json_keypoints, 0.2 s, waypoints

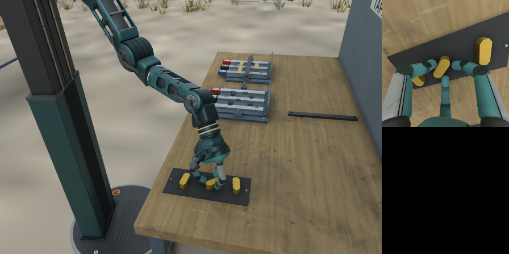R 476 -365 22, 0 0 -100, -49 87 0, 36, tips 0 -30 153, 21 12 152, -21 12 152. Base. Camera 466 -1010 651, -6 82 -56, 100 4 -4
{"arm": {"points": [475.4, -364.4, 142.3, 489.3, -389.2, 22.4, 461.9, -340.8, 22.2], "thumb": [0.0, -30.2, 152.5], "index": [21.1, 12.2, 152.1], "middle": [-20.6, 11.9, 152.2]}, "base": [0.0, 0.0, 0.000]}

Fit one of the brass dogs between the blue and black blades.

{"arm": {"points": [474.8, -364.5, 142.0, 487.0, -386.0, 22.3, 463.3, -345.0, 21.8], "thumb": [0.0, -30.4, 152.5], "index": [15.3, 9.2, 152.1], "middle": [-14.4, 8.6, 152.3]}, "base": [0.3, 0.0, -0.001]}
